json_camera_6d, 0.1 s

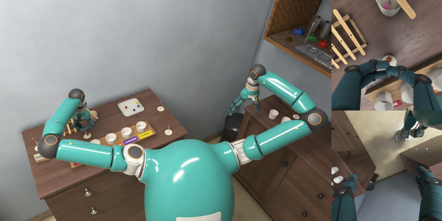R 394 0 1313, -4 72 69, -99 8 -13, 126, tips 0 -75 146, 12 74 147, -12 74 147. L -427 102 1392, -4 72 69, 100 7 -2, 0, tips 0 7 129, 12 -3 130, -12 -5 131. Base. Camera 1099, 4 -72 -69
{"right": {"position": [0.394, 0.000, 1.313], "rotation": [0.150, 0.685, -0.713, -0.988, 0.078, -0.133], "gripper": 0.126, "thumb": [0.000, -0.075, 0.146], "index": [0.012, 0.074, 0.147], "middle": [-0.012, 0.074, 0.147]}, "left": {"position": [-0.427, 0.102, 1.392], "rotation": [0.057, -0.687, 0.725, 0.998, 0.066, -0.016], "gripper": 0.000, "thumb": [0.000, 0.007, 0.129], "index": [0.012, -0.003, 0.130], "middle": [-0.012, -0.005, 0.131]}, "base": [0.000, 0.000, 0.000]}

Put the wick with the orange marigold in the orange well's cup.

{"right": {"position": [0.394, 0.000, 1.313], "rotation": [0.150, 0.685, -0.713, -0.988, 0.078, -0.133], "gripper": 0.126, "thumb": [0.000, -0.075, 0.146], "index": [0.012, 0.074, 0.147], "middle": [-0.012, 0.074, 0.147]}, "left": {"position": [-0.425, 0.101, 1.390], "rotation": [0.057, -0.687, 0.725, 0.993, 0.112, 0.027], "gripper": 0.000, "thumb": [0.000, 0.006, 0.128], "index": [0.012, -0.001, 0.129], "middle": [-0.012, -0.004, 0.130]}, "base": [0.000, 0.000, 0.000]}
